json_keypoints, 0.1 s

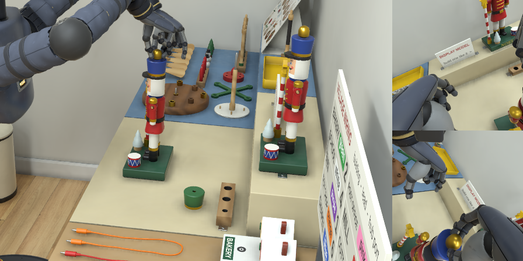R 504 27 361, -1 1 -100, 86 52 0, 19, tips 14 27 124, 24 62 125, 6 60 125, -10 41 56, -22 42 51. L 526 174 312, 1 -24 -97, -100 -4 0, 47, tips 15 -4 124, 15 -89 125, 6 -43 74, -10 -40 66, -22 -39 60. Base. Camera 668 -1728 953, -2 90 -42, 100 5 5
{"right": {"points": [504.9, 26.6, 480.9, 487.4, 17.1, 360.9, 521.1, 37.4, 360.9], "thumb": [14.2, 26.7, 124.2], "index": [23.7, 61.9, 125.5], "middle": [6.0, 60.2, 125.0], "ring": [-10.2, 41.4, 56.2], "little": [-21.7, 41.7, 51.0]}, "left": {"points": [525.2, 203.4, 428.0, 492.5, 173.1, 311.7, 559.5, 175.6, 311.5], "thumb": [14.9, -4.1, 124.2], "index": [14.6, -89.1, 125.5], "middle": [6.2, -43.1, 73.8], "ring": [-9.8, -40.1, 66.2], "little": [-21.5, -38.8, 59.6]}, "base": [0.0, 0.0, 0.000]}

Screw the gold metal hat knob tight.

{"right": {"points": [504.1, 26.8, 480.7, 491.2, 23.0, 360.9, 515.0, 30.1, 360.6], "thumb": [17.5, 46.7, 119.0], "index": [22.4, 51.0, 122.2], "middle": [5.5, 52.5, 120.9], "ring": [-10.1, 43.3, 55.3], "little": [-21.3, 41.7, 50.9]}, "left": {"points": [525.0, 203.7, 428.2, 492.3, 173.4, 311.9, 559.2, 175.9, 311.7], "thumb": [14.4, -3.9, 124.2], "index": [14.7, -89.8, 125.6], "middle": [6.2, -43.2, 73.5], "ring": [-9.9, -40.1, 66.3], "little": [-21.5, -39.3, 59.7]}}
